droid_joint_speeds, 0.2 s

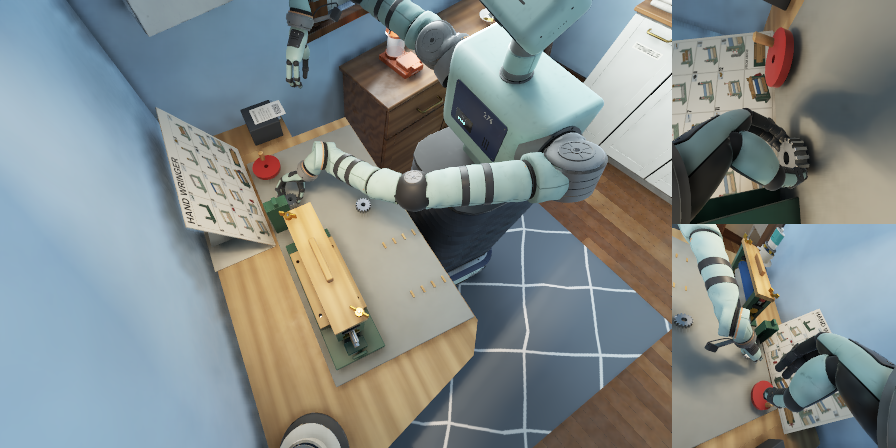R joints 56 94 -17 112 135 -90 26, 452 -307 315, 0 0 -100, 76 65 0, 23, tips 13 22 104, 17 58 105, 3 57 105. L joints 94 -2 -88 49 61 -64 54, 594 -163 32, 35 33 -88, -70 71 -1, 34, tips 14 -17 104, 18 -63 105, 3 -63 106. Torso joints 216. Base. Camera 642 394 875, -14 -43 -89, -91 42 -6

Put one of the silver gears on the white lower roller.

[0.00, 0.00, 0.00, 0.00, 0.00, 0.00, 0.00, 0.71, 0.000, 0.000, 0.000, 0.000, 0.000, 0.000, 0.000, 0.000, 0.000, 0.13, 0.13, 0.14, 0.21, 0.14, -0.21, 0.01, 0.76, 0.000, 0.016, 0.005, 0.001, -0.013, 0.000, 0.004, -0.009, 0.005, 0.000, 0.000, 0.000, 0.00]
